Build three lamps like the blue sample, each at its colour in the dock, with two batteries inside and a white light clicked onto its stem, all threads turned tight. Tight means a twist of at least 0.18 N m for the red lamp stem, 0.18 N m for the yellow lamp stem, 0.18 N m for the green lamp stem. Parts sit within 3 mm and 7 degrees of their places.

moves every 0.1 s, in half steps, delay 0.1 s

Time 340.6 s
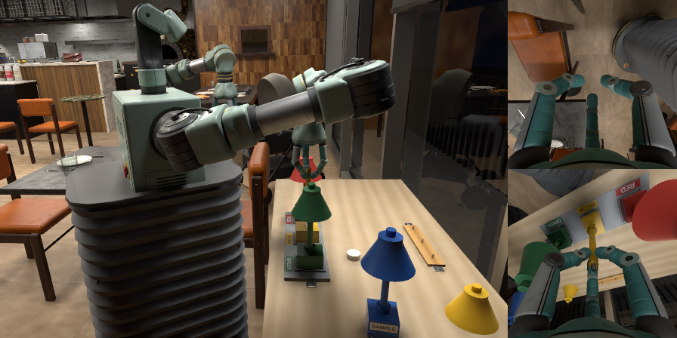C519 R535584487500600500584500554008t500489646i511507646m489507646e551520419 L472568599500600500541500409029t500523646i520489646m481489646e406527618

R503526507
R500522502
R500516498
R498514498502500498500
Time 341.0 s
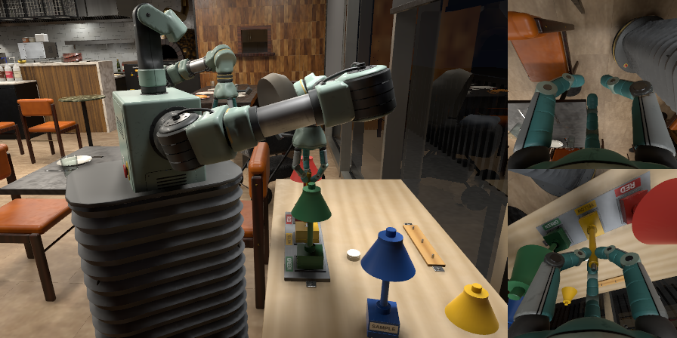C519 R536588489500600500584500554008t500489646i511507646m489507646e552522420 L472568600500600500541500409029t500523646i520489646m481489646e406527618

R498512498
R498510498
R498506498
R498502498500500500500
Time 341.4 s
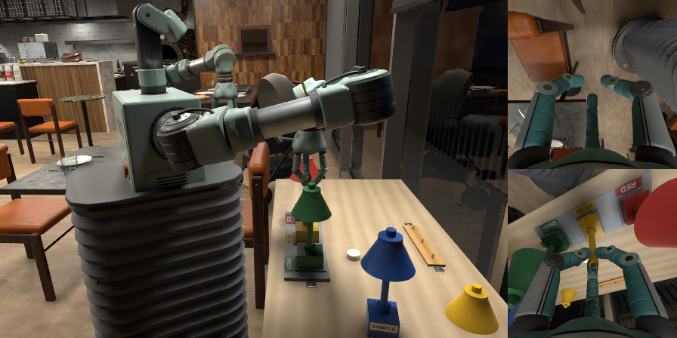C519 R536591489500600501584499554008t500489646i511507646m489507646e552524420 L472568599500600500541500409029t500523646i520489646m481489646e406527618

hold
hold
hold
hold
R499502496500508500500
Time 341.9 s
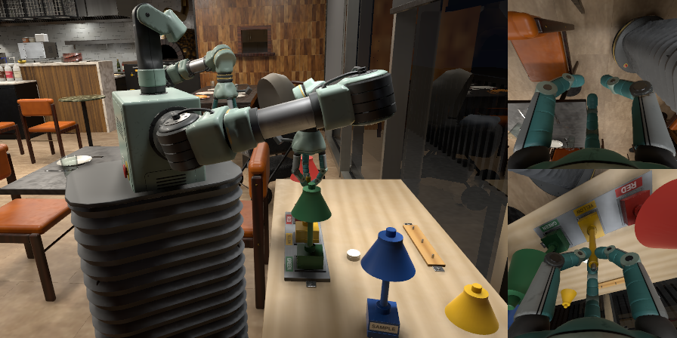C519 R536591488500600500584500554008t500489646i511506646m489507646e552524420 L471568599500600500541500409029t500523646i520489646m481489646e406527618

R498502498500546500500
R498502498500590500500
R500500498500622500500
R500502498500638500500
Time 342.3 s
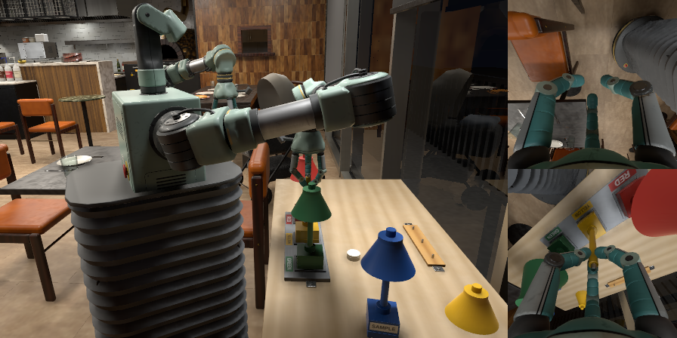C519 R535591488500600500596500527008t500489646i511506646m489507646e552525420 L471568599500600500541500409029t500523646i520489646m481489646e406527618

R500500498502642500500
R500502498502644500500
R500502498502644500500
R501502496500646500500
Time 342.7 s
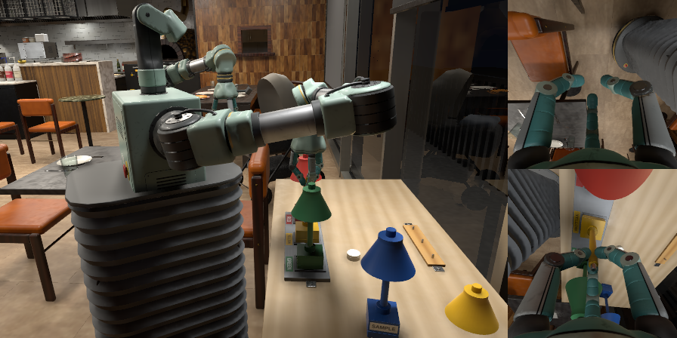C519 R536591488500600500587500450008t500489646i511506646m489507646e553529420 L471568599500600500541500409029t500523646i520489646m481489646e406527618

R501500496500646500500
R500500498500646500500i484494491m515491490e506538503
R498500498502646500500
R498502498502644500500
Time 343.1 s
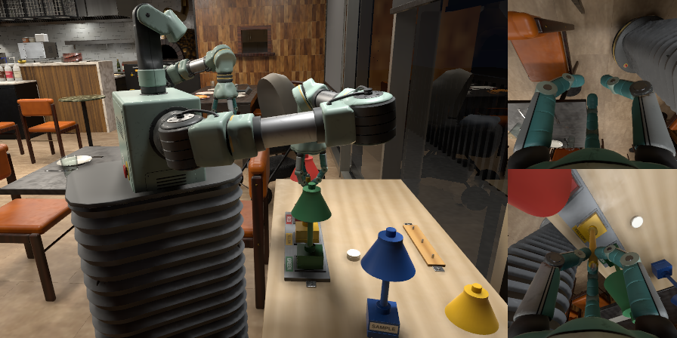C519 R536591489501600500522500403008t500489646i511506646m489507646e554534421 L471568600500600500541500409029t500523646i520489646m481489646e406527618

R499500496502644500500
R499500496500644502500
R498500498500644502500
R498500498500644502500
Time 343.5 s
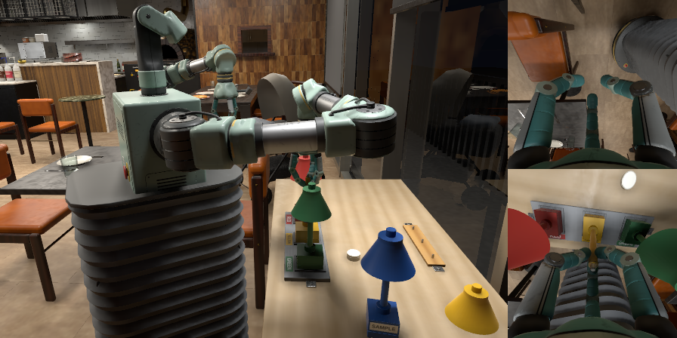C519 R536591488500600501444501417008t500489646i511506646m489507646e555540421 L472568599500600500541500409029t500523646i520489646m481489646e406528618

R498500498500644500500e502546511 Le504500503
R496500497500644500500
R496500497500644500500
R498502498500644500500
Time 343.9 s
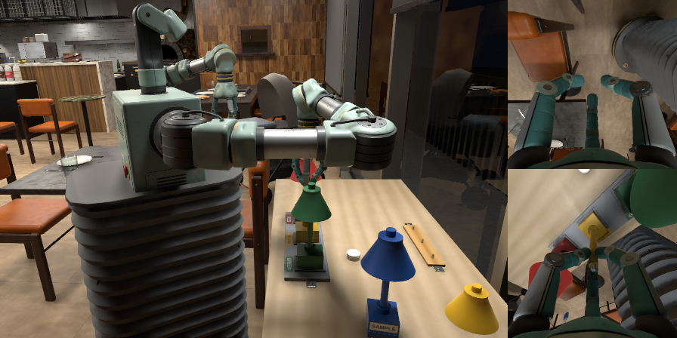C519 R536591488500600500401500484008t500489646i511506646m489507645e555546422 L472568599500600500541500409029t500523646i520489646m481489646e406528618

R498502498500642500500
R498500500502642500500e498526510
R498500500502642500500e499514506
R498502500502644500500e500504502
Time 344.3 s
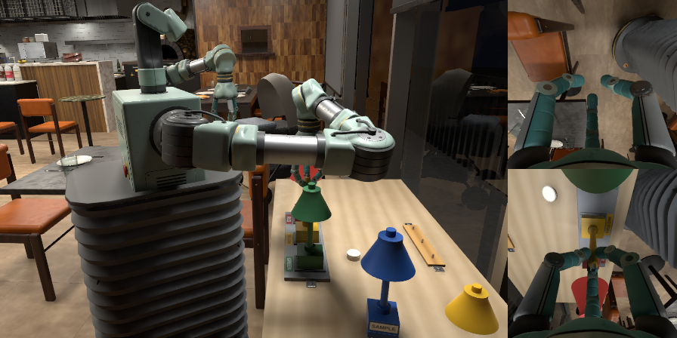C519 R536591488500600500421500561008t500489646i511506646m489507645e555552424 L472568599500600500541500409029t500523646i520489646m481489646e406528618

R498502498500644500500
R498502498500636502500
R498502498500598502500
hold
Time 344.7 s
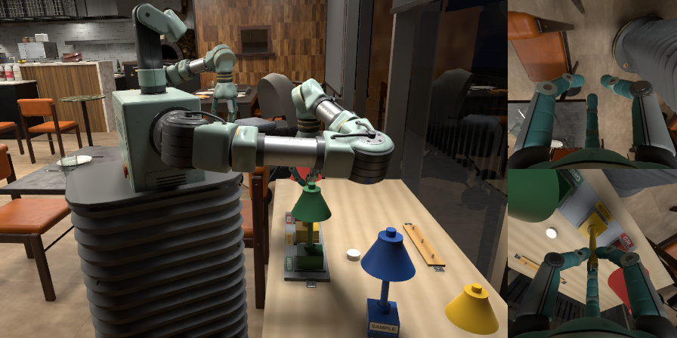C519 R536591488500600500488500599008t500489646i511506646m489507645e555554424 L471568599500600500541500409029t500523646i520489646m481489646e406528618

R498502498500520500500
hold
hold
hold
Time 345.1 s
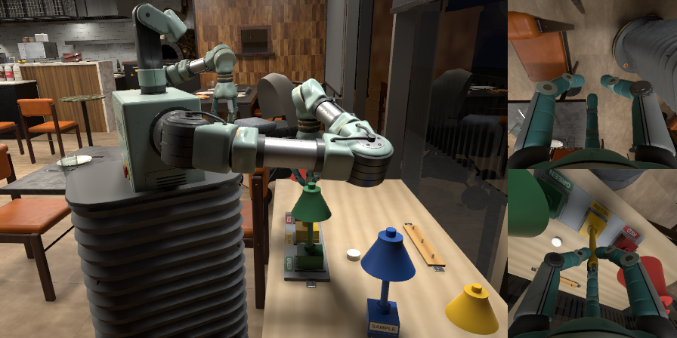C519 R536591488500600500504500600008t500489646i511506646m489507645e555555425 L471568599500600500541500409029t500523646i520489646m481489646e406528618

R500502498500454500500t500506497i492497496m508496496
R500502500500410500500t500501500i499500500m501500500
R500502498500376500500t500498500i501501500m499501500
R498502498500364500500t500497500i503500500m498502500
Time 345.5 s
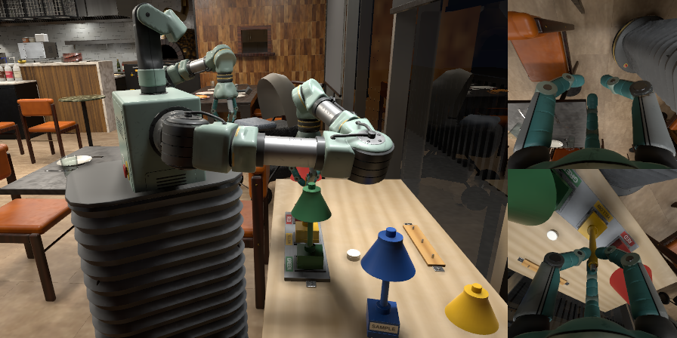C519 R536591488500600500476500597010t500488646i511508646m487506646e555554424 L471568599500600500541500409029t500523646i520489646m481489646e406528618

R498500498500360500500t500496500i504501500m498503500
R498496498500360500500t500493500i506502500m495503500
R498496498502360500500t500493500
R498496498500360500500t500495500
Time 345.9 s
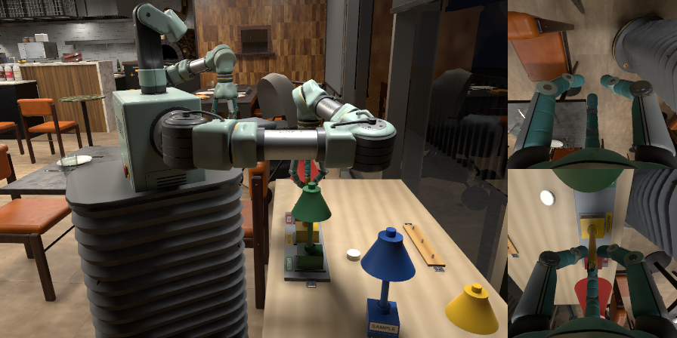C519 R536592488500600500414500551020t500482646i516509646m484509646e555547423 L472568600500600500541500409029t500523646i520489646m481489646e406528618

R499498496500360500500t500498500
R498498498500362498500
R500498498502362500500
R498498498500362500500
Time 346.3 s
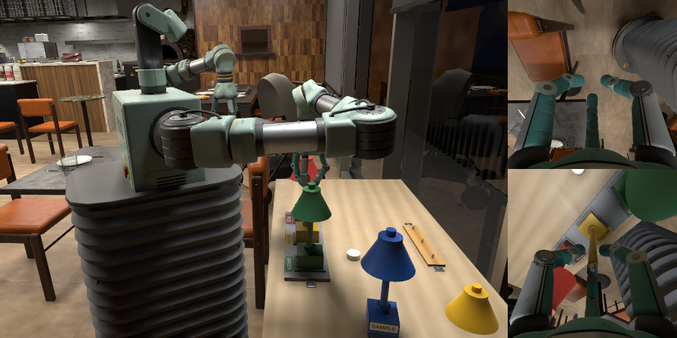C519 R536592488500600500403500474026t500479646i518510646m482510646e555541421 L472568599500600500541500409029t500523646i520489646m481489646e406528618

R499496496500360500500
R499496496500360500500
R498498498500360500500m500500501
R498498498500362500500
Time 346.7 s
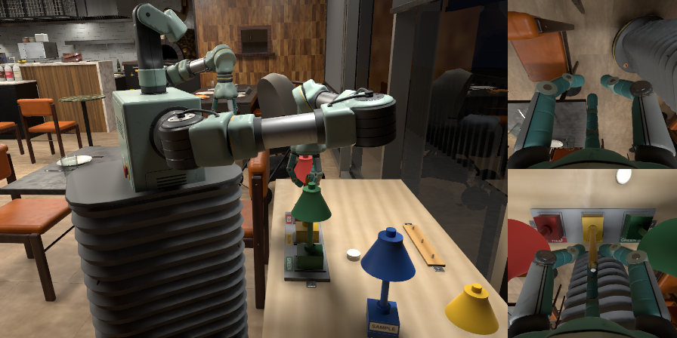C519 R536592488500600500451500413026t500479646i518510646m482510646e554535421 L472568599500600500541500409029t500523646i520489646m481489646e406528618

R498498498500362500500
R500498498500362500500
R498498498500360500500
R500498498500360500500
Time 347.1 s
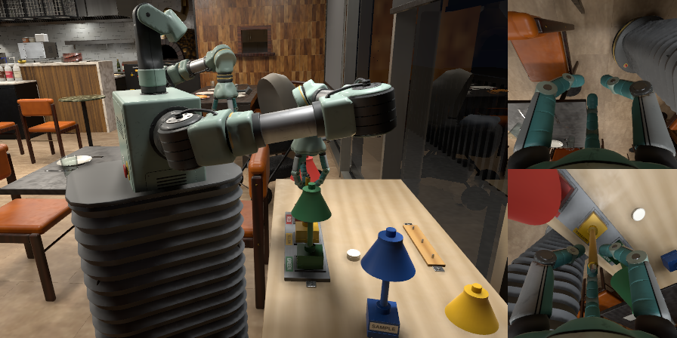C519 R536592488500600500528500404026t500479646i518510646m482510647e553530421 L472568599500600500541500409029t500523646i520489646m481489646e406528618

R499498496500360500500
R498496498500360500500
R498498498500362500500
R498498498500362500500
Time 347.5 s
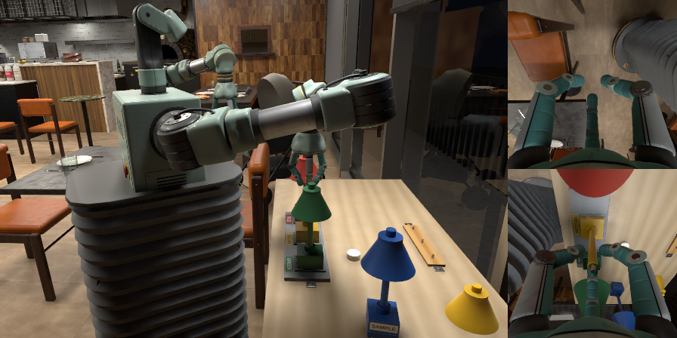C519 R536592488501600500588499453026t500479646i518510646m482510647e553525421 L472568599500600500541500409029t500523646i520489646m481489646e406528618

R499498496500362500500
R501498496500360500500
R499498496500360500500
R498498498500368500500
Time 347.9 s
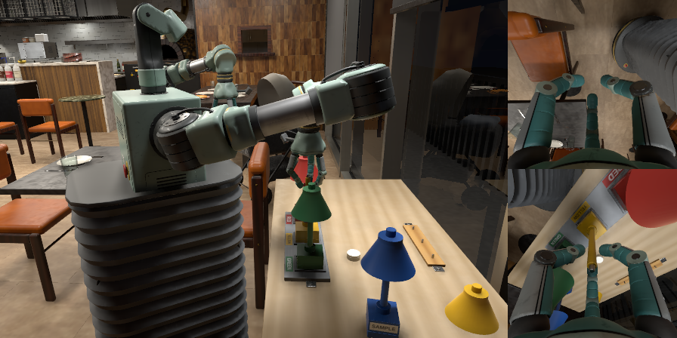C519 R536592488500600500595500530026t500479646i518510646m482510647e552521421 L472568599500600500541500409029t500523646i520489646m481489646e406528618

R498498498500404500500
hold
hold
hold
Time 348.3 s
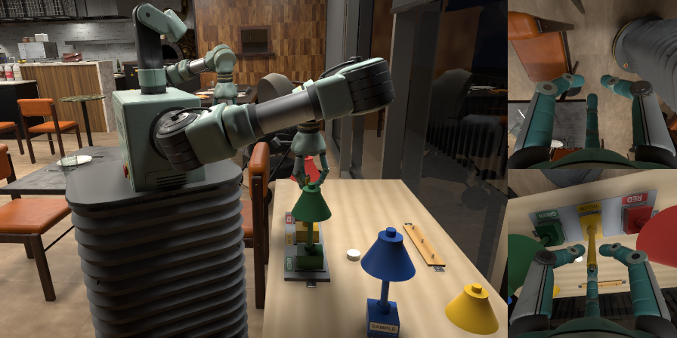C519 R536592488500600500568500573026t500479646i518510646m482510647e551519421 L472568599500600500541500409029t500523646i520489646m481489646e406528618

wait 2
Rt500508501i494497501m505497500
Rt500510501i492496501
Rt500505500i496498500m505497500
Rt500504499i495497499m505497499
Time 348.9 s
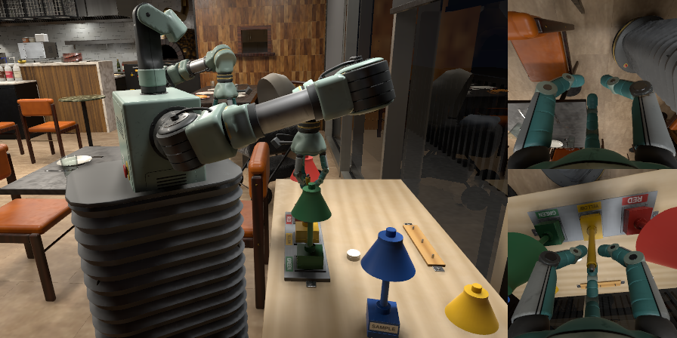C519 R536592488500600500568500573017t500485647i515508647m485509647e551519421 L472568599500600500541500409029t500523646i520489646m481489646e406528618

Rt500504498i496498498m504498498
Rt500510495i490494494m509495494
Rt500512494i487492492m513492492
hold
R500496498m512493493
R503496496i488493493
R503496494500524500500
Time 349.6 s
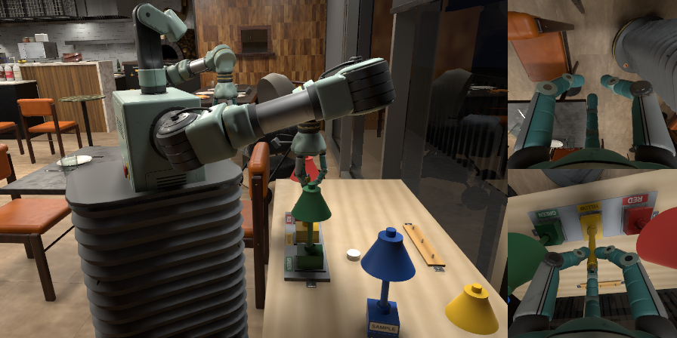C519 R536592488500600500568500573009t500488646i510506646m489507646e551519421 L472568599500600500541500409029t500523646i520489646m481489646e406528618

R501496494500566500500
R501496496502606500500
R498496498502630500500t500509496i490495494m508493495
R498496498502638500500
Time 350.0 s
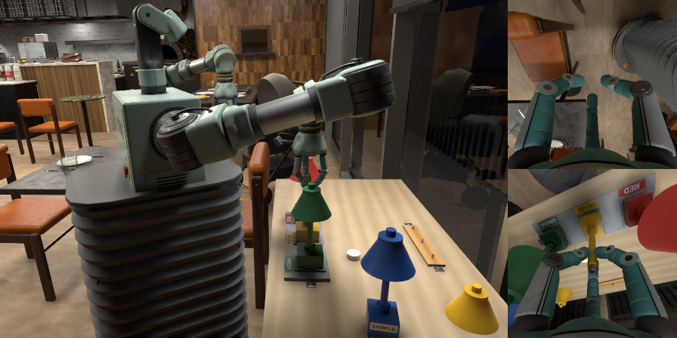C519 R536592488500600500586500551009t500488646i511505646m490508646e551520420 L472568599500600500541500409029t500523646i520489646m481489646e406528618

R498496498500640500500i488496494m508491495
R498496498500642500500t500511494i486495492m509490493
R498496498500642500500t500512494i485494491m511489492
R498496498500642500500t500513493i484494490m512489491
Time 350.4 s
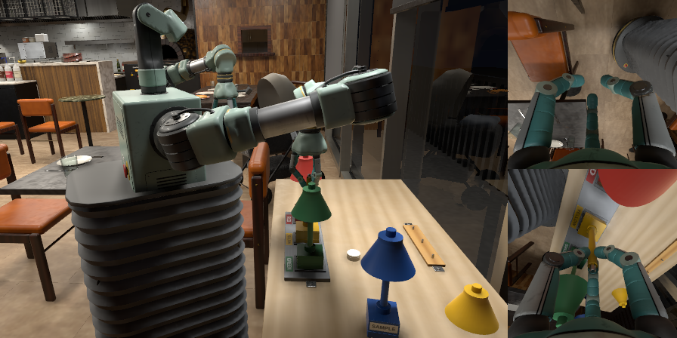C519 R536592488500600500597500475009t500488646i511505646m490508646e552524420 L472568599500600500541500409029t500523646i520489646m481489646e406528618

R498496498500642500500i484494491
R498496498500642500500
R498496498502642500500
R499496496502642500500
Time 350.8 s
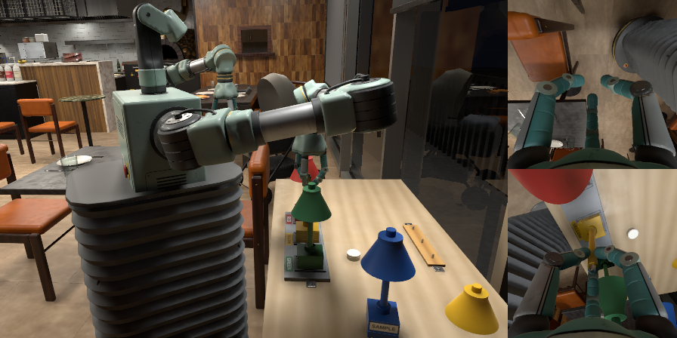C519 R536592488500600500548500412009t500488646i511506645m490508646e553528420 L472568599500600500541500409029t500523646i520489646m481489646e406528618

R499496496500640500500
R498496498500640500500m511488492e506534503
R498496498500642500500
R498496498500642500500
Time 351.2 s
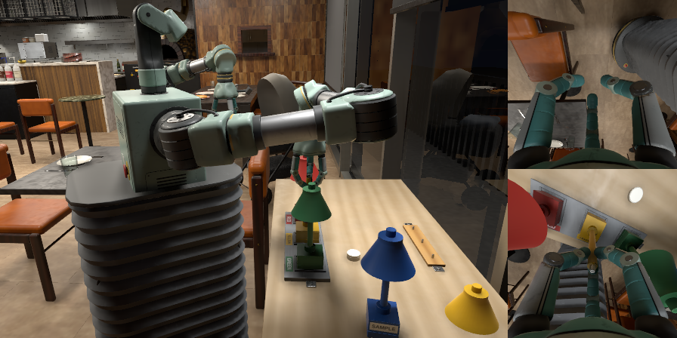C519 R536592488500600500471500404009t500488646i511506646m490508646e554533420 L472568599500600500541500409029t500523646i520489646m481489646e406528618

R498496498500642500500
R498496498500642500500
R498496498500642500500
R498496498500642500500
